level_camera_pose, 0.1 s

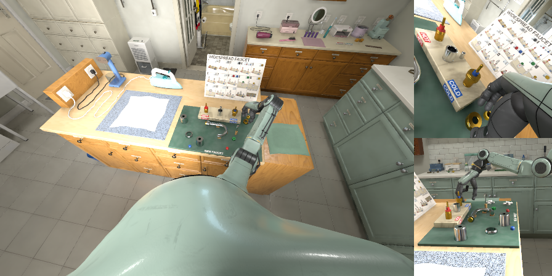R 274 702 632, 0 100 0, -28 0 96, 44, tips 19 24 149, 31 88 150, 8 88 149, -13 48 80. Camera 762, 0 83 56, 100 0 0
R568676408500600500472500596044t500500500i500500500m500500500r500500500

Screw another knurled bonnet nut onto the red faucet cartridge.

R568677408500600500472500596045t500499500
